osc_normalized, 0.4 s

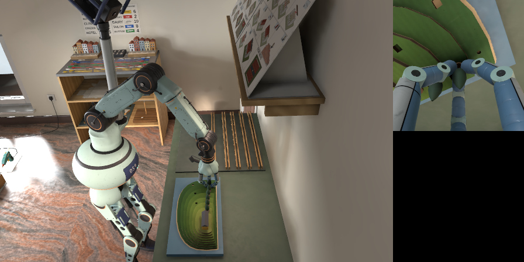R 524 -45 890, 0 0 -100, 71 70 1, 9, tips 0 -11 146, 11 6 146, -11 7 146. Base. Camera 822 -1022 1909, -27 77 -57, 95 29 -6

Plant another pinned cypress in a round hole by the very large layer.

[-0.011, -0.009, -0.012, 0.000, 0.000, 0.000, 1.00, 0.000, 0.000, 0.000, 0.000, 0.000, 0.000, 0.000, 0.000, 0.000, 0.000, 0.000, 0.000]
